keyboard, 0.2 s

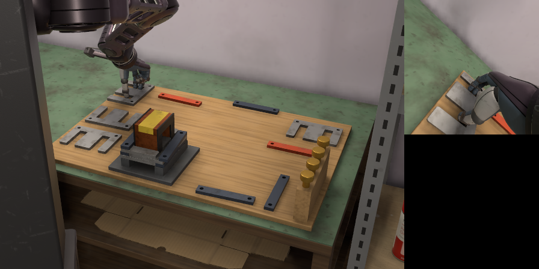R -178 675 1366, 0 100 -1, 39 1 92, 46, tips 13 10 105, 20 68 106, 6 69 105, -8 34 55, -18 33 50. Base. Camera 700, 1 51 86, 100 -1 0

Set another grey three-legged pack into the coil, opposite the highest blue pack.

> f2 x1
